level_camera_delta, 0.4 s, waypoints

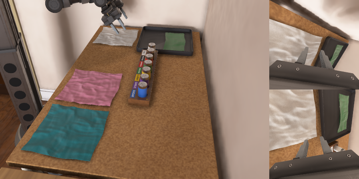R -81 581 1351, 53 85 -1, 85 -53 -3, 40. L -77 582 1532, 53 85 -1, 85 -53 -2, 40. Base. Camera 677, 0 61 80, 100 0 0

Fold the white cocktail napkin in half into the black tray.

R446535511504515546500 L472534508504516544500 B500500500
